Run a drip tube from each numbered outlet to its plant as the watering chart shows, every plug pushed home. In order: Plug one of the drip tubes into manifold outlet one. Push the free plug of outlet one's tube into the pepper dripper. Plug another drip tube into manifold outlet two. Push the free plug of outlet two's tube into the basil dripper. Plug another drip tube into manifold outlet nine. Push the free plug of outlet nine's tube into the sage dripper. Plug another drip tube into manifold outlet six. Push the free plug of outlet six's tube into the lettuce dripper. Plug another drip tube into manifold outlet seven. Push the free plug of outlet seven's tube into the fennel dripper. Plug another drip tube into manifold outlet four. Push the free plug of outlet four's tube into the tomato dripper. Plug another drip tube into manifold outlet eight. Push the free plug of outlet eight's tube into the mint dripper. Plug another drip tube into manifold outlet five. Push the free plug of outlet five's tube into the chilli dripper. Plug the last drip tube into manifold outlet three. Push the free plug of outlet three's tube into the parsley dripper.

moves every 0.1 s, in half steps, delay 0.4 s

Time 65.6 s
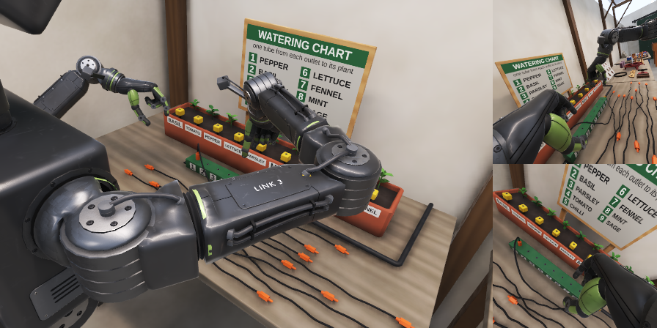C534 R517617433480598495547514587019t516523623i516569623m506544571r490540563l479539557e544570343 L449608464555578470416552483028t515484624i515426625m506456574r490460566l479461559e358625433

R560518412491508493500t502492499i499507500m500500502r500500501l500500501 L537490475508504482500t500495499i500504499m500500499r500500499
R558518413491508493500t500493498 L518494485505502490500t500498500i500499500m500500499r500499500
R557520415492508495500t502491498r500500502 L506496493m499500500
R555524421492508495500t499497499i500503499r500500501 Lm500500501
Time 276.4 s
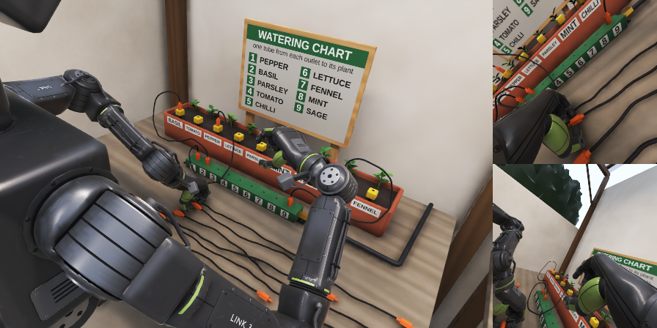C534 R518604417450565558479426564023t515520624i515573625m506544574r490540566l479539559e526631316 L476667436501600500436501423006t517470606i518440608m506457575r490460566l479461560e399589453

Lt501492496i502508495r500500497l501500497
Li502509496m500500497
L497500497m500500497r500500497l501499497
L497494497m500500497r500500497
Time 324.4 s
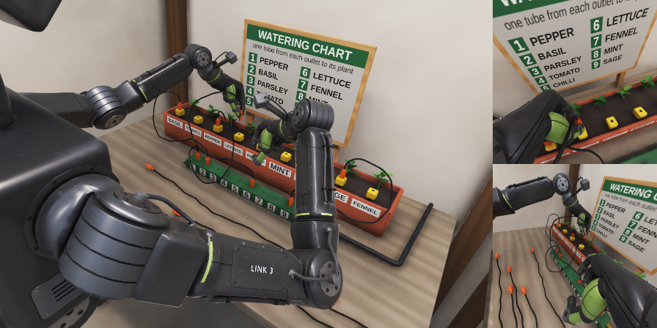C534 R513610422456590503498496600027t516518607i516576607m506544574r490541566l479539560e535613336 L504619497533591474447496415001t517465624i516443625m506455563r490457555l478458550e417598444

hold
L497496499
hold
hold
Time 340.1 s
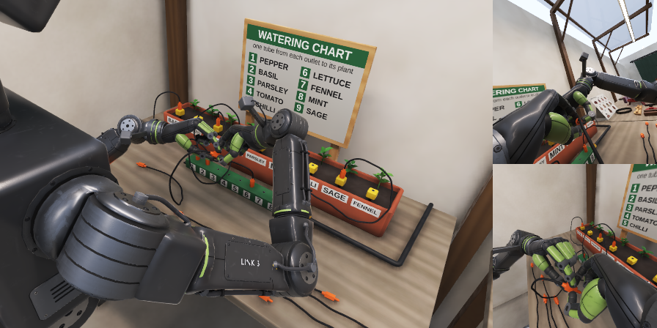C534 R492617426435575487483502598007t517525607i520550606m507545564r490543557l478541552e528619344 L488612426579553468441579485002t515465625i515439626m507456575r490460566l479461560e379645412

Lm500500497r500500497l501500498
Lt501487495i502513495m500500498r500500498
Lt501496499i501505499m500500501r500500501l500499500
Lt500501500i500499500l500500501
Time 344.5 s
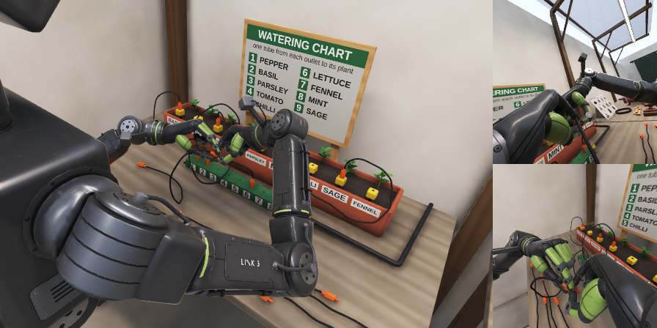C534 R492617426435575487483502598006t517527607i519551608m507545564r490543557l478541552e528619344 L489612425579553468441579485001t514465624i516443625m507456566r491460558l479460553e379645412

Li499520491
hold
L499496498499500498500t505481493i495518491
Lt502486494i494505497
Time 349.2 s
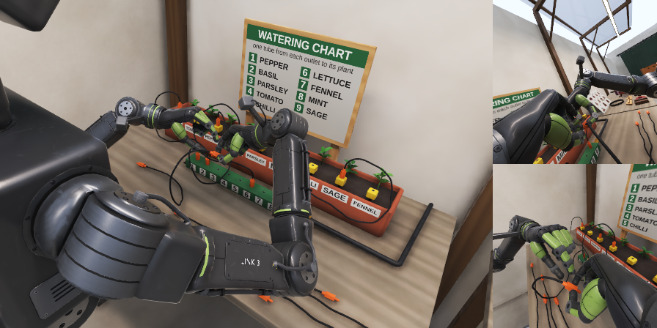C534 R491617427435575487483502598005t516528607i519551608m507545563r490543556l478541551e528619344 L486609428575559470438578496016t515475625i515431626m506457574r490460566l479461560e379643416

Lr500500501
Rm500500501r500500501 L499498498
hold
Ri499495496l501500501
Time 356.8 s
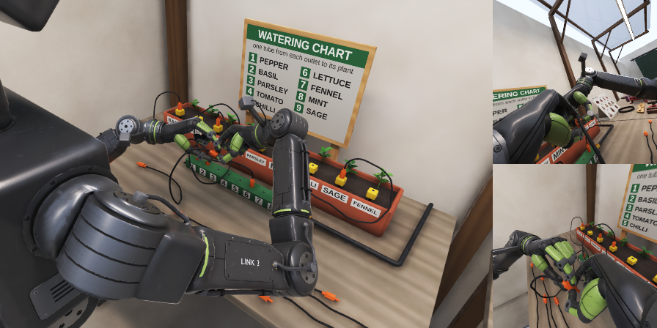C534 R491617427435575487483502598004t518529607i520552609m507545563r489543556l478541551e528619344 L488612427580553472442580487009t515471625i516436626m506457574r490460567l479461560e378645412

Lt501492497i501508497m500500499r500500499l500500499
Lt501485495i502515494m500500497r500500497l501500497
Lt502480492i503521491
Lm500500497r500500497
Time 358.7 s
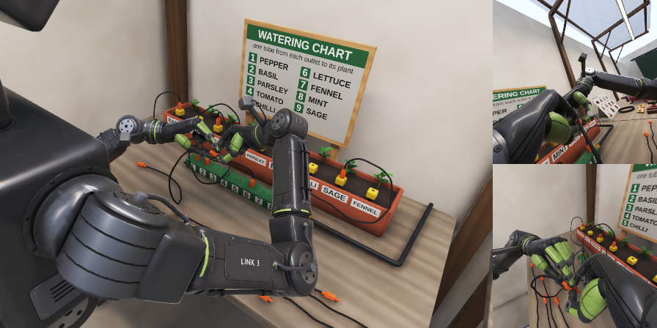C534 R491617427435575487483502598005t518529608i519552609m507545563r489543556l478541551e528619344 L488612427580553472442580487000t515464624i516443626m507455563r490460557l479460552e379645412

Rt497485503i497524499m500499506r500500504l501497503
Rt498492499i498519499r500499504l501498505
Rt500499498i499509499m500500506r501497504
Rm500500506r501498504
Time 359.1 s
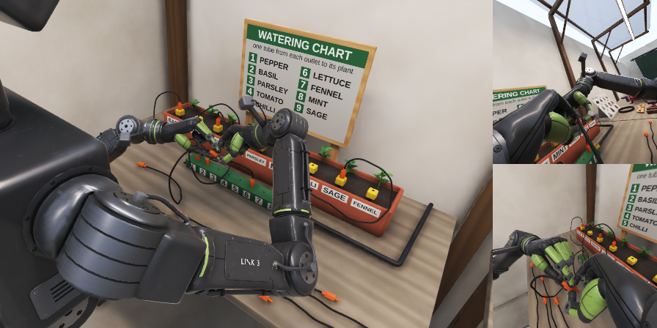C534 R492617427435575487483502598009t518525608i519555609m507545563r489543556l478541551e528619344 L488612427580553472442580487000t515464624i516443626m507455563r490458556l478459551e379645412

Rr500499504l500500502
R499498498t500501500r500500504
Rr500500502l500500502
R506502500m500500501r500500502
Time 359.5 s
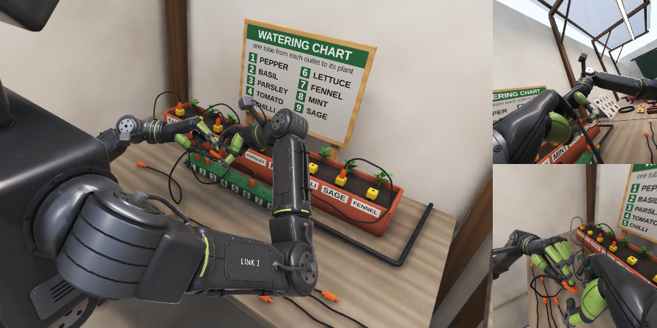C534 R492617427435575487483502598029t516516607i516576607m507544570r490541561l479539556e528619344 L488612427580553472442580487000t515464624i516443626m507455563r490456556l478458550e379645412

R513508501l501500502
R526506501
R542498499
R558490488499502498500 L501498497498500501500
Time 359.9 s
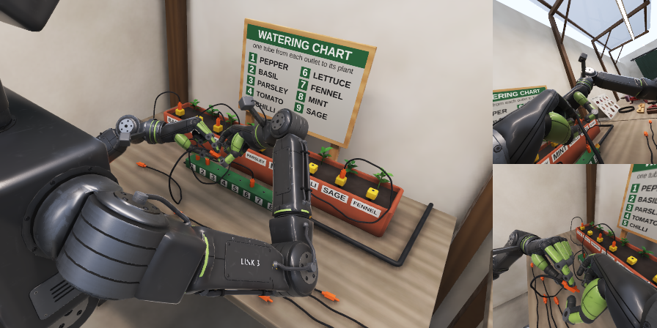C534 R492617427435575487483502598027t517518607i516575607m507544573r490540565l478539558e528619344 L488612427580553472442580487000t515464624i516443626m507455563r490456556l478458550e379645412

R569488469500504494500 L504498499499498503500
R577492451499508492500 L513502499498496507500
R578500435499510492500 L527508502495494515500
R579504428498510490500 L543512505492492523500
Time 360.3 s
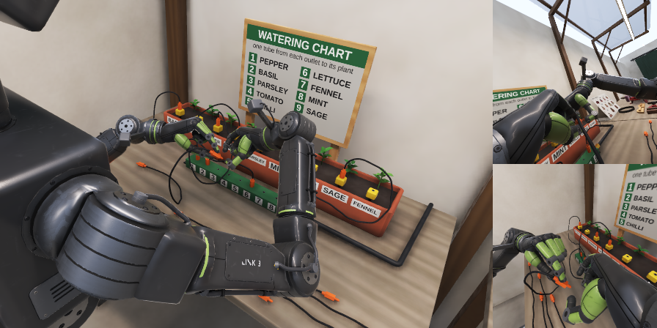C534 R499618427435575487483502598027t516518607i516575607m507544574r490540566l479539559e530617343 L488612427580553471442580487000t515464624i516443626m507455563r490456556l478458550e379645412

R581506428498508490500 L554516507490490530500t505471487
R580506430496508491500 L559520509488490535500e559474537
R580508430496510491500 L560520511489488537500e553460552
R574506432498510490500 L556520517490488534500e550450558
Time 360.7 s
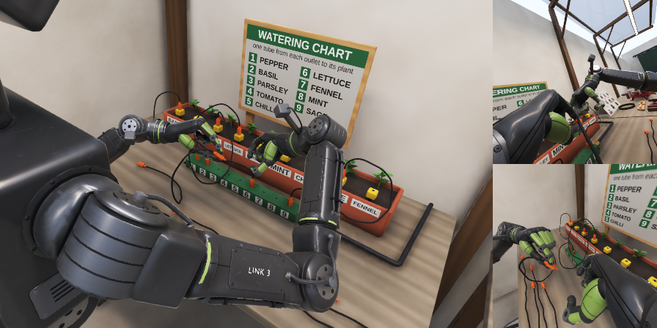C534 R516617415439579490489504599027t516518607i516575607m507544574r490540566l479539559e537615330 L492613427576559472436575482000t515464624i516443626m507455563r490456556l478458550e384644414

R570506436498508490500 L552520523490488534500e549444558
R553504449497506493500 L548520531490488534500e549436558
R533500468499504496500 L546518540490488534500e550426556
R515500483499502498500 L542518548490486534500e555428543
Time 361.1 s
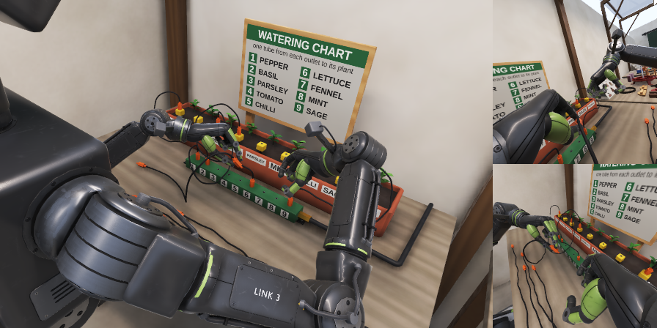C534 R535619400444583493497506600027t516518607i516575607m507544574r490540566l479539559e540612315 L506619430561574472421554470000t515464624i516443626m507455563r490456556l478458550e397636424

L540518549488486535500e565434524
L538520543489488532500
L537522539492490529500
L527530530493492522500
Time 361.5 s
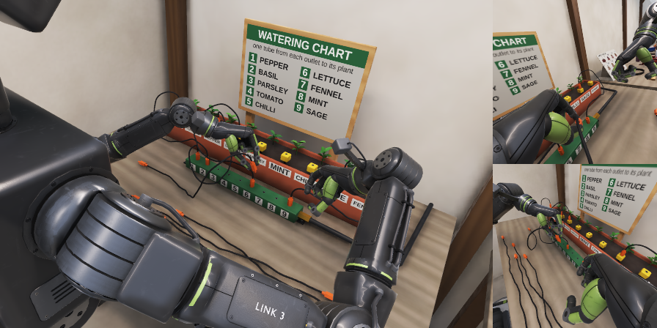C534 R546620390447585495502507600027t516518607i516575607m507544574r490540566l479539559e541610308 L516624438543585470414529459000t515464624i516443626m507455563r490456556l478458550e408621435

L515538518497494514500
L505546509
L500548504501498502500
L496550501
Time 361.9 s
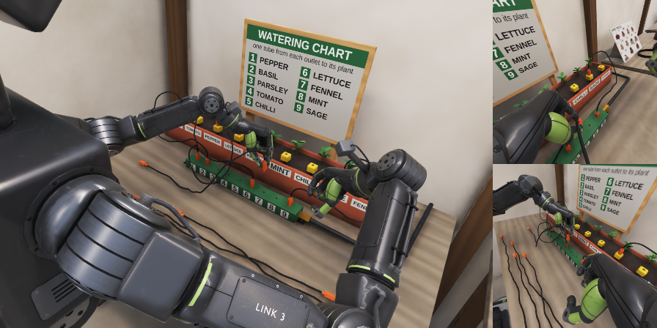C534 R546620390448585495502507600027t516518607i516575607m507544574r490540566l479539559e541609308 L525630447525590465413505450000t515464624i516443626m507455563r490456556l478458550e421610435

L497546499
L497536497
L497522497
L497510499
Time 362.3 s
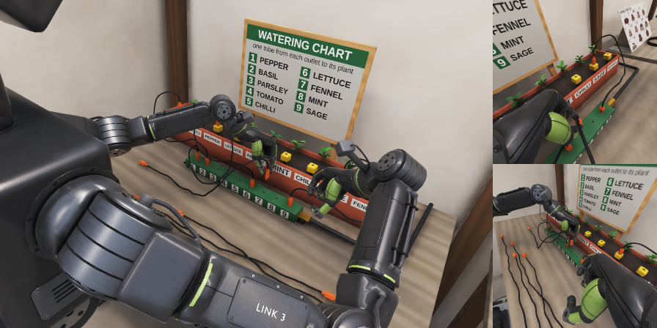C534 R546620390448585495502507600027t516518607i516575607m507544574r490540566l479539559e541609308 L526640449521591464414500448000t515464624i516443626m507455563r490456556l478458550e423612433

hold
hold
hold
hold
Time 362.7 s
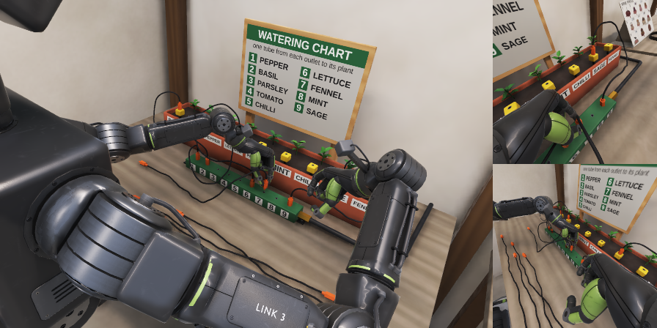C534 R546620390448585495502507600027t516518607i516575607m507544574r490540566l479539559e541609308 L526648449521591465414500448000t515464624i516443626m507455563r490456556l478458550e423614431

hold
L496498501
hold
L496496500
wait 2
L496500500497500497500t505472488i505527487
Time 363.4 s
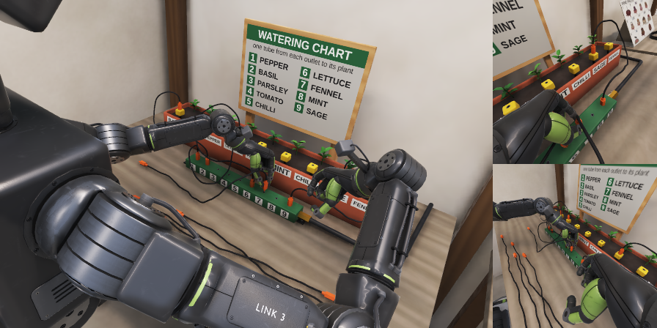C534 R546620390448585495502507600027t516518607i516575607m507544574r490540566l479539559e541609308 L526648449521591465414500448000t515464624i516443626m507455563r490456556l478458550e423615431

L494504502493500494500t505475489i505525488
L494508502493500494500t505476490i505524489
L496508501494500496500t504477491i504523490
L497508499t503478491i504522490
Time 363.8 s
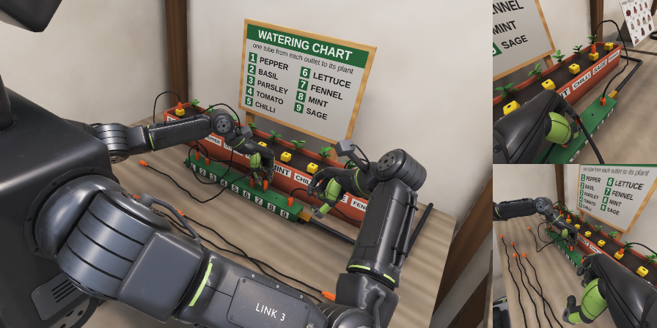C534 R546620390448585495502507600027t516518607i516575607m507544574r490540566l479539559e541609308 L526648449522591464414500448000t515464624i516443626m507455563r490456556l478458550e422615431

L497508499t503479492i504521491
L497508497
hold
Lt502480492
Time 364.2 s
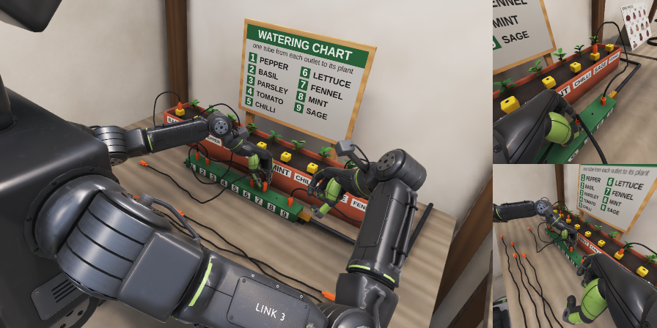C534 R546620390448585495502507600027t516518607i516575607m507544574r490540566l479539559e541609308 L526650449525588460414501448001t517465624i516443626m507455563r490456556l478458550e421616431

hold
hold
L495510498t503473488i505527487
L492516497t503471488i506528486
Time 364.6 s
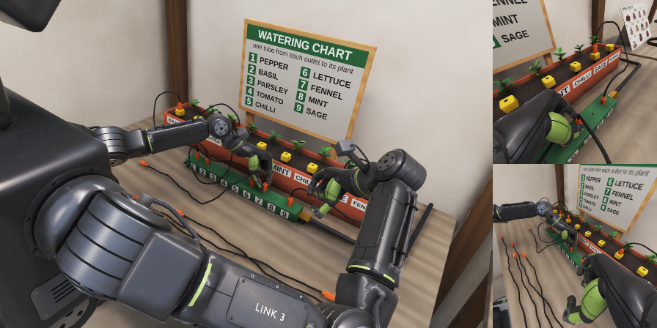C534 R546620390448585495502507600027t516518607i516575607m507544574r490540566l479539559e541609308 L526651449525588460414501448001t517465624i516443626m507455563r490456556l478458550e421616431

L492522497t503471487
L492526497i506529485
L490528495
L490528495
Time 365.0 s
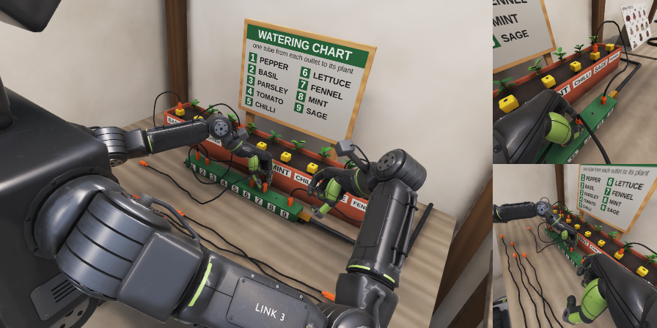C534 R546620390448585495502507600027t516518607i516575607m507544574r490540566l479539559e541609308 L525651449525588460414501448000t517464624i516443626m507455563r490456556l478458550e421617431

L492518497
L494510496
L494504496
L497498497
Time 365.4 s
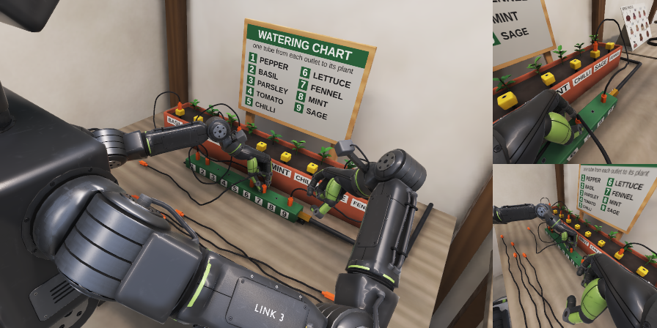C534 R546620390448585495502507600027t516518607i516575607m507544574r490540566l479539559e541609308 L525653449526588460414502448000t517464624i516443626m507455563r490456556l478458550e421618430

L497496497
R497496499
L495498498t502472487
hold
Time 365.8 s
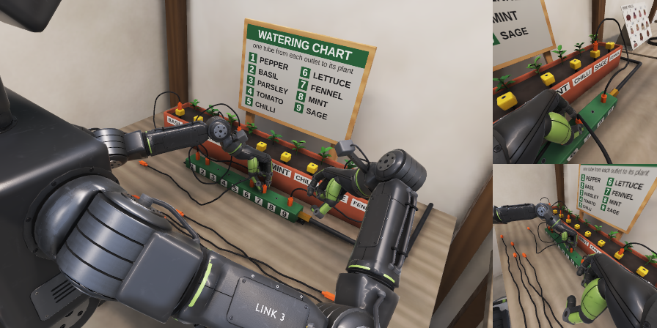C534 R546621390448585495502507600027t516518607i516575607m507544574r490540566l479539559e541610308 L525653449525588460414501448000t517464624i516443626m507455563r490456556l478458550e421617430

Lt502473488i506528486
L495496498t501475490i505526488
L495494498t501477491i505525489
Lt501478491i505524489
Lt501479492i504523490
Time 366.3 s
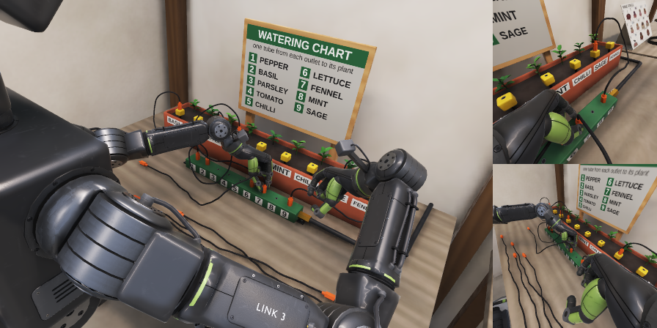C534 R546620390448585495502507600027t516518607i516575607m507544574r490540566l479539559e541609308 L525653449525588460414501448000t517464624i516443626m507455563r490456556l478458550e421617430

Lt501480492
Li504522490
hold
Lt502481493
Lt501486495i501517493
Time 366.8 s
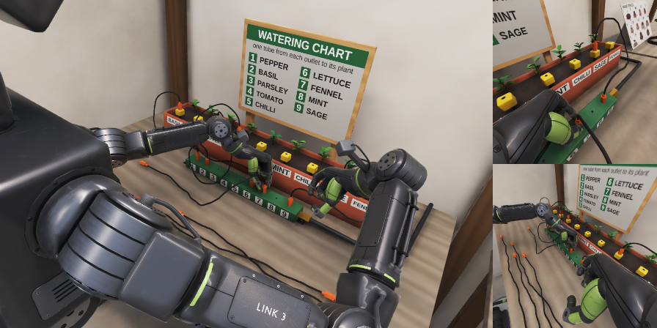C534 R546620390448585495502507600027t516518607i516575607m507544574r490540566l479539559e541609308 L525652449525588460414500448000t516464624i517442626m507455563r490456556l478458550e421617430

Lt501495498i500506498
Lt500501500i500499500
Lt500503500i500497500
Lt500505500i500496500
Lt500516500i499485499m500501505r500502504l501502504
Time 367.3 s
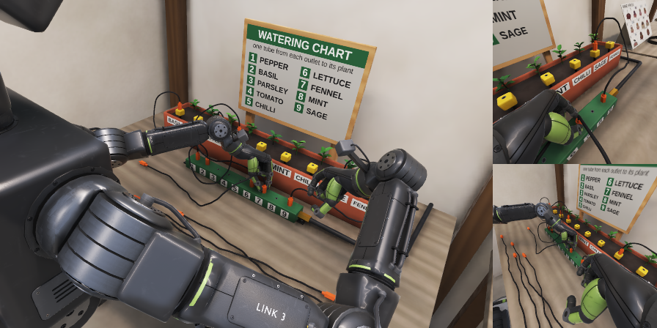C534 R546620390448585495502507600027t516518607i516575607m507544574r490540566l479539559e541609308 L525652449524588460414500448001t515464624i518442626m507455563r490456556l478458550e421617430

Lt500513500i498487499m500502507r500501503l500501503
Lt500509500i498491499m500501509r500502507l501502506
Li498498500r500501503l500501503
Li499501500m500499504r500503504l501502503
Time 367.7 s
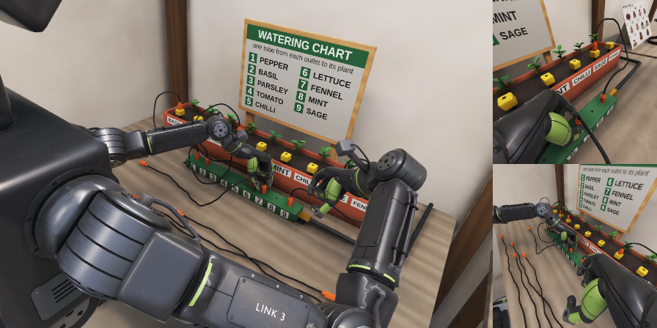C534 R546620390448585495502507600027t516518607i516575607m507544574r490540566l479539559e541609308 L525652449524588460414500448010t515470624i518435626m507456564r490457556l478458551e421617430

Lr500502503l501501503
L496494501m500500502r500501503
L495488504
L490476508r500499501l500500501
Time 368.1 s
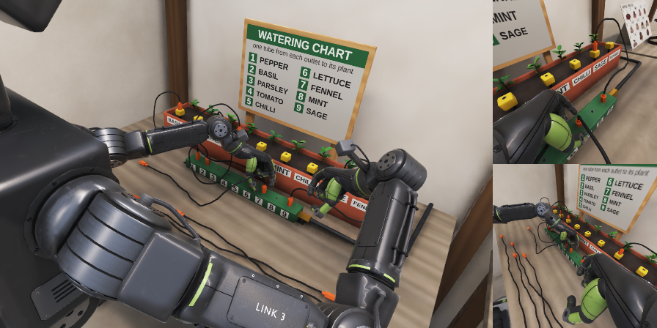C534 R546620390448585495502507600027t516518607i516575607m507544574r490540566l479539559e541609308 L525652449524588460414500448023t515479624i515427625m507457572r490459562l478461556e421617430

L488462513r500499501
L487440516
L487420516502500499500
L481408516508500503500e495458530
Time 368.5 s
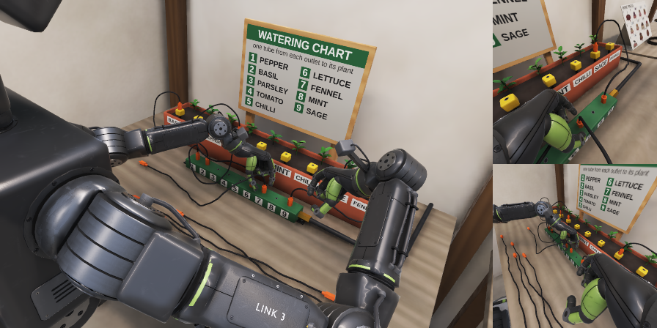C534 R546620390448585495502507600027t516518607i516575607m507544574r490540566l479539559e541609308 L525650450524588460414500448022t515479624i515427625m507457574r490460565l479461559e421617431

L472400517512500508500
L463404521515500511500
L460416520520500512500
L468438517516502509500
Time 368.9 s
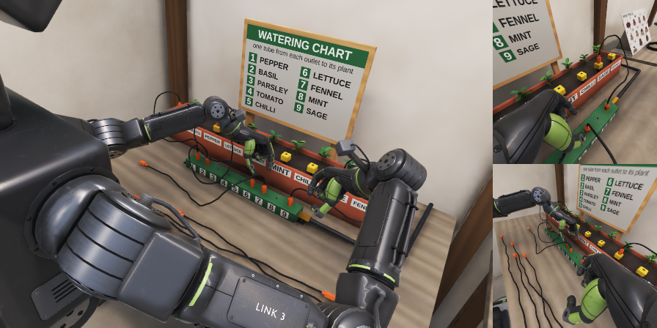C534 R546620390447585495502507600027t516518607i516575607m507544574r490540566l479539559e541609308 L522634454524590463414501448022t515479624i515427625m507457574r490460566l479461559e419611436

L478460511509502507500
L489480504
L494492500503500501500
hold
